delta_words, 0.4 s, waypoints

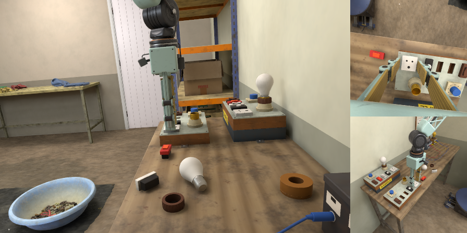R -34 217 811, 0 100 0, 6 0 100, 60. Base. Camera 294, -2 25 97, 100 9 0

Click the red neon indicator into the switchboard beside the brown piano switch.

R left 12 up 14 near 88 tipaway 0 B499500500
